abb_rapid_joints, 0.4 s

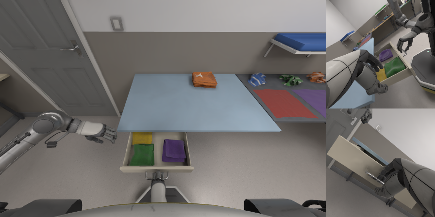R joints -3 16 -96 98 -77 -93 99, 241 36 683, 59 0 -81, 81 0 59, 19, tips 16 33 134, 24 70 135, 6 67 135, -12 68 132. L joints -5 63 -1 135 100 -71 -47, 381 292 852, 2 -18 -98, -9 98 -18, 50, tips 13 -18 134, 25 -84 135, 6 -84 135, -12 -84 131. Torso joints 686. Base. Head 0 48. Camera 130 2 1383, 67 0 -74, 0 -100 0
T_ROB_R: MoveAbsJ [-3.0,15.8,-95.7,97.8,-77.1,-92.7,98.8], vmax, fine, tool0;
T_ROB_R: g_MoveTo 19.3;
T_ROB_R: Set_thumb [15.6,32.8,134.2];
T_ROB_R: Set_index [24.4,69.6,135.0];
T_ROB_R: Set_middle [6.1,66.9,134.9];
T_ROB_R: Set_ring [-11.6,68.3,131.8];
T_ROB_L: MoveAbsJ [-5.4,63.1,-0.5,135.2,100.2,-70.7,-47.1], vmax, fine, tool0;
T_ROB_L: g_MoveTo 49.8;
T_ROB_L: Set_thumb [13.2,-17.5,133.9];
T_ROB_L: Set_index [25.0,-83.6,135.4];
T_ROB_L: Set_middle [6.2,-83.6,134.9];
T_ROB_L: Set_ring [-11.7,-84.1,131.2];
Set_torso [686.1];
Set_base [0.0,0.0,0.0];
Set_head [-0.1,48.0];

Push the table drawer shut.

T_ROB_R: g_MoveTo 8.0;
T_ROB_R: Set_thumb [17.0,39.1,134.2];
T_ROB_R: Set_index [24.4,64.2,135.0];
T_ROB_R: Set_middle [6.1,61.5,134.8];
T_ROB_R: Set_ring [-11.6,60.7,131.8];
T_ROB_L: Set_thumb [13.5,-17.6,134.0];
T_ROB_L: Set_ring [-11.6,-83.8,131.5];
Set_base [0.2,0.0,0.0];
